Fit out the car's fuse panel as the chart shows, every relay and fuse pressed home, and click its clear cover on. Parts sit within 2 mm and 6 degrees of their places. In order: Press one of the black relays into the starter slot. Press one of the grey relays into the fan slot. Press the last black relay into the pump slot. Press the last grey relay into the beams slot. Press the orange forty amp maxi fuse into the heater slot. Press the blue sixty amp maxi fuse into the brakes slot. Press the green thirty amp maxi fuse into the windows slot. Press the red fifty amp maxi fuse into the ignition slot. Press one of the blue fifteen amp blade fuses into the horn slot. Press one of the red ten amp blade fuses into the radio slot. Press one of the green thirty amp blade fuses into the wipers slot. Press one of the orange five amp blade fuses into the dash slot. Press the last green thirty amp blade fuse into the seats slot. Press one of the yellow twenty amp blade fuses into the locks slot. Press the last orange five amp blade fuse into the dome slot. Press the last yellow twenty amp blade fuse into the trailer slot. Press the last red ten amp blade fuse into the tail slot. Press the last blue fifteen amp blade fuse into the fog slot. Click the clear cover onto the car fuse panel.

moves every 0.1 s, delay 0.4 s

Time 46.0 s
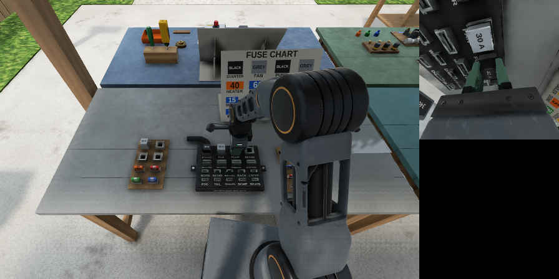C554 R522666360499600500501500600026e534553305 E508554

R501498500
hold
hold
R501498500500500500511
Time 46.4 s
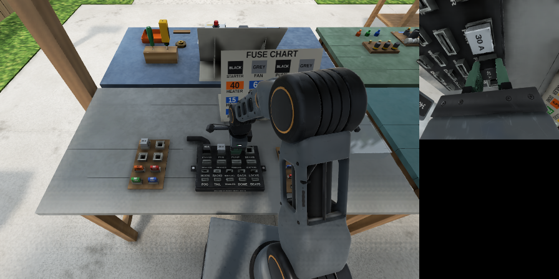C554 R522666360500600500501500600026e534553304 E508554

hold
hold
hold
hold
hold
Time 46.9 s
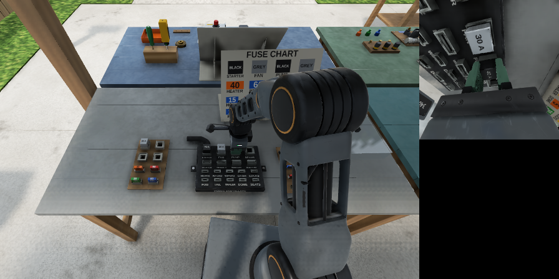C554 R522666359500600500501500600027e534553304 E508554

R500498500
R500494500
R499489500
R498486500
R492487501
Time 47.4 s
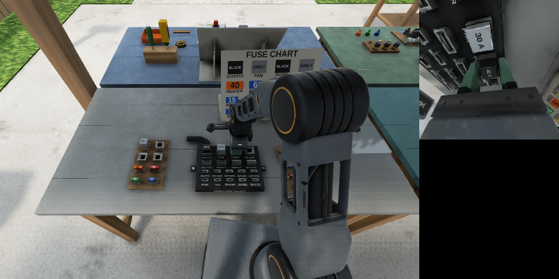C554 R523665359500600500501500600037e534553303 E508554

R482492502
R469496504
R458499505
R451500506
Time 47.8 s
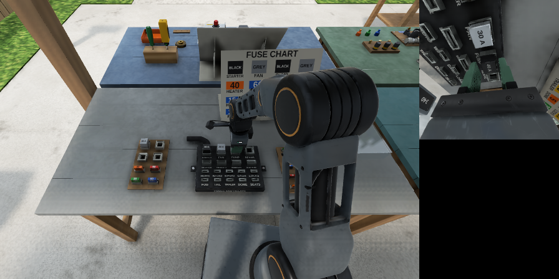C554 R522661359500600500501500600037e534551301 E508554

R447501506
R447500507
R446500507
R447500507
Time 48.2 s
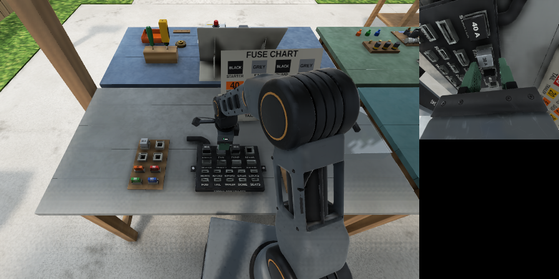C554 R508659361500600500501500600037e529552301 E508554

R447500507
R446500507
R447500506
R447501506
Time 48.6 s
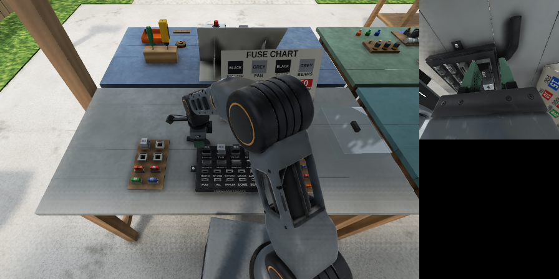C554 R488659364500600500501500600037e519557304 E508554

R447502507
R448506507
R447511507
R453513506
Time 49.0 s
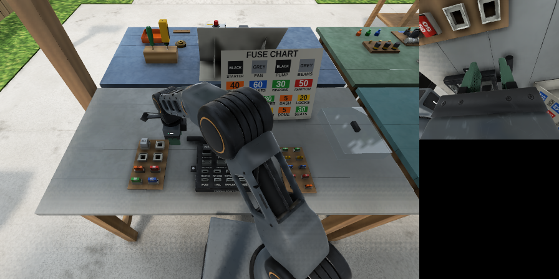C554 R462659367501600500501500600037e508566307 E508554

R462513505
R475510504
R487506502
R495503501
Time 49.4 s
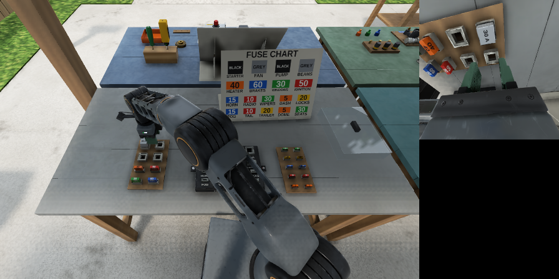C554 R440662370501600500500500600037e496581311 E508554

hold
hold
hold
hold
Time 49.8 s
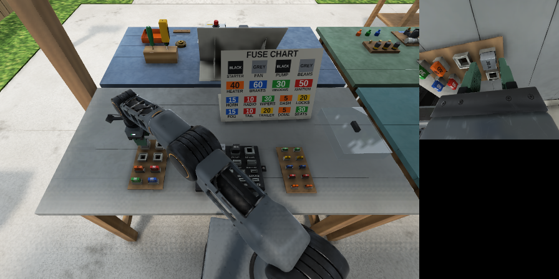C554 R431666371501600500500500600037e489597312 E508554

hold
R500506500
R500512499
R500514499
R501511500
R501507500
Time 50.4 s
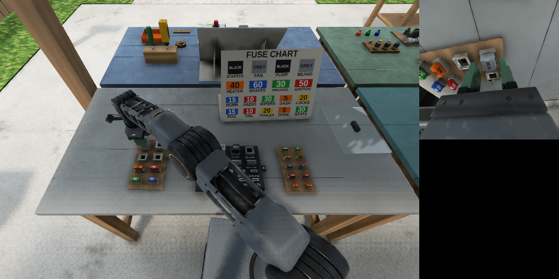C554 R431666371500600500500500600037e489597312 E508554

R500504500
hold
R500500500
R500499500500499500462
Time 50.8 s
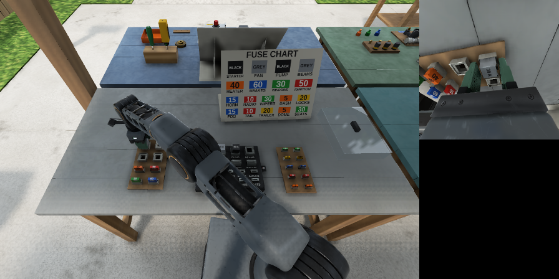C554 R431672371500600500500500600037e489600313 E508554

hold
R500500500
hold
hold
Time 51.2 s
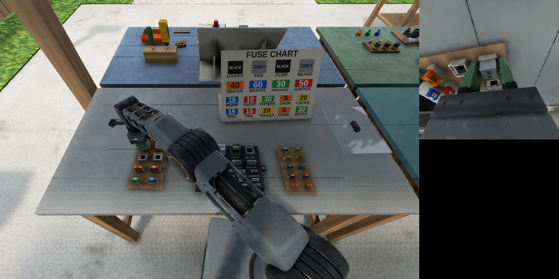C554 R431672371500600500500500600037e489600313 E508554

hold
hold
hold
R501495500
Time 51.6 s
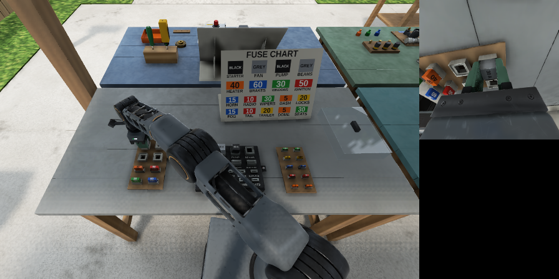C554 R431672371500600500500500600027e488600313 E508554

R501488500
R503479500
R508474499
R520471498
R533473496
R544478495
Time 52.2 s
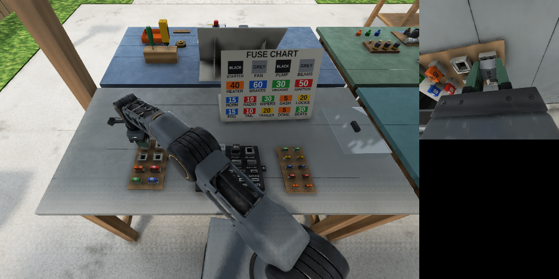C554 R431669371500600500500500600026e489599312 E508554

R551486495
R554493494
R555498494
R555500494
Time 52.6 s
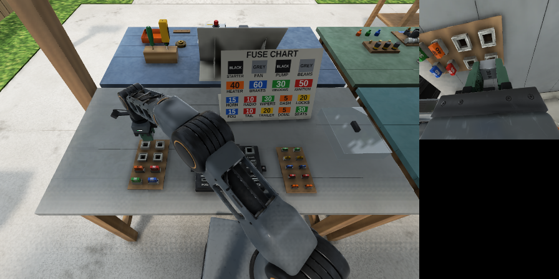C554 R441658370500600500500500600026e494584310 E508554

R555501494
R554500494
R555500494
R554500494
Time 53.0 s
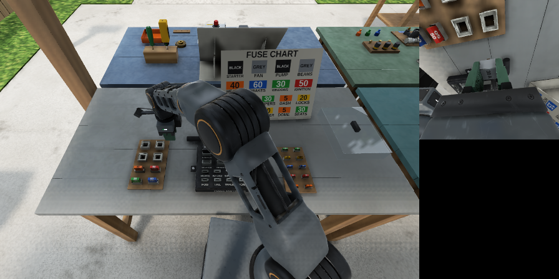C554 R461655368500600500500500600026e506566307 E508554

R554500494
R554500495
R555500495
R555500495
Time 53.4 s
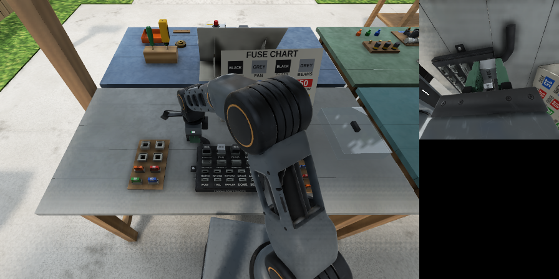C554 R487655365500600500500500600026e518557304 E508554

R554500494
R552500494
R549501495
R539504497
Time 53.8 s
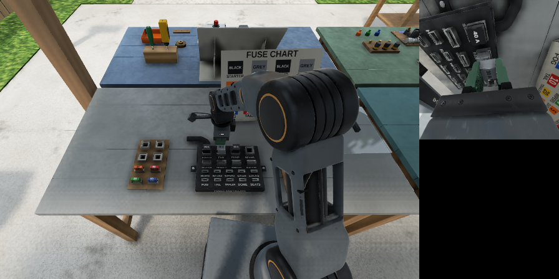C554 R507655363499600500500500600026e528551300 E508554

R527509497
R514510499
R505510500
R501507500
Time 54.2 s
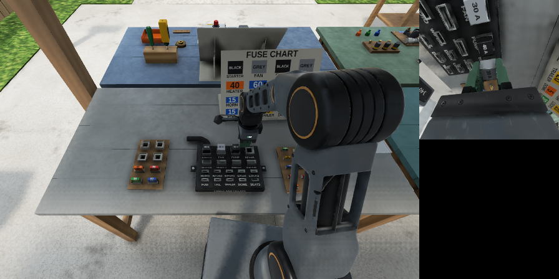C554 R531655360499600500500500600026e537548298 E508554

R500504500
hold
hold
hold
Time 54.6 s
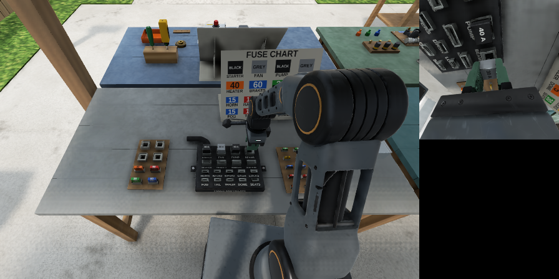C554 R536659359500600500500500600026e540549299 E508554

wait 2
R500503500
R500507500500501500500
R500509500
R500509500
R500508500
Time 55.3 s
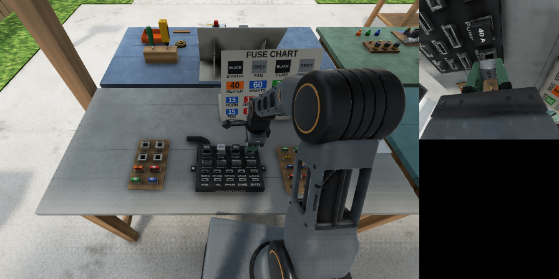C554 R536660359500600500500500600026e540550300 E508554

R500509500
R500511500
R500514500
R500517499
